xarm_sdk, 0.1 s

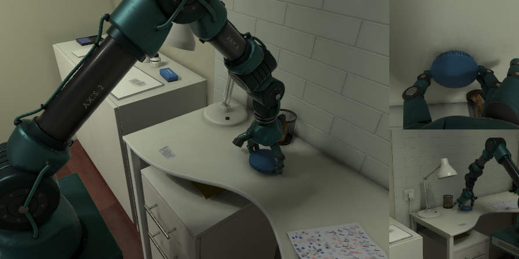R 646 -52 32, 18 -1 -98, 8 100 1, 95, tips 0 -57 147, 35 104 128, 12 55 148, -12 56 148, -35 103 128. Camera 47 -533 628, 47 68 -56, 82 -57 0
arm.set_servo_cartesian([645.7, -52.5, 31.7, 179.7, 10.3, 175.4])
arm.set_gripper_position(638)
arm.move_thumb(0.0, -56.9, 147.2)
arm.move_index(34.5, 103.6, 127.9)
arm.move_middle(11.5, 55.2, 148.1)
arm.move_ring(-11.5, 56.5, 147.8)
arm.move_little(-34.5, 103.3, 128.3)

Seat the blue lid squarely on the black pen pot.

arm.set_servo_cartesian([646.5, -52.9, 69.9, 179.6, 10.2, 175.3])
arm.set_gripper_position(536)
arm.move_thumb(0.0, -47.9, 148.3)
arm.move_index(34.5, 103.1, 128.3)
arm.move_middle(11.5, 48.6, 148.9)
arm.move_ring(-11.5, 50.4, 148.6)
arm.move_little(-34.5, 103.4, 128.2)
